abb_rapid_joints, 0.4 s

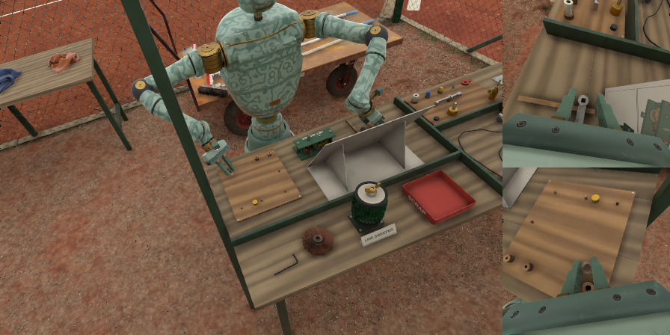R joints 95 88 -116 124 -131 35 13, 438 -350 40, 54 28 -79, 46 -89 0, 20. L joints 100 34 -118 90 -151 118 106, 520 330 50, 4 64 -77, 100 -6 -1, 37. Torso joints 321. Base. Camera 1354 -483 1025, -66 16 -73, 39 91 -15
T_ROB_R: MoveAbsJ [94.6,87.8,-115.7,123.6,-130.5,34.9,13.1], vmax, fine, tool0;
T_ROB_R: g_MoveTo 19.6;
T_ROB_L: MoveAbsJ [99.8,33.7,-117.9,90.1,-151.0,118.0,106.3], vmax, fine, tool0;
T_ROB_L: g_MoveTo 37.5;
Set_torso [321.5];
Set_base [0.0,0.0,0.0];

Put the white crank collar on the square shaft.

T_ROB_R: MoveAbsJ [101.5,77.6,-116.7,130.8,-136.7,44.4,20.9], vmax, fine, tool0;
T_ROB_R: g_MoveTo 11.0;
T_ROB_L: MoveAbsJ [100.1,33.9,-117.9,90.3,-150.9,118.1,106.2], vmax, fine, tool0;
Set_torso [320.1];
Set_base [0.1,0.1,0.0];
